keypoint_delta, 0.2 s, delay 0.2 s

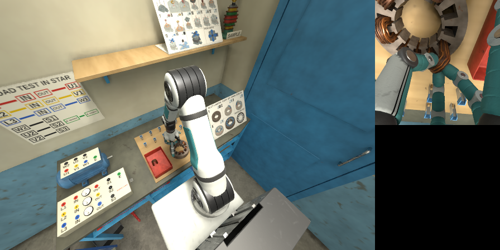R -109 780 516, 0 100 0, -98 0 19, 13, tips 0 -12 145, 101 -32 140, 7 14 145, -8 13 146, -99 -32 141. Base. Camera 886, 0 75 66, 100 0 0

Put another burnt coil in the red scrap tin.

R458451477494501497506501506t500527479i500500500m488476482r514477482l506501503 B500500500
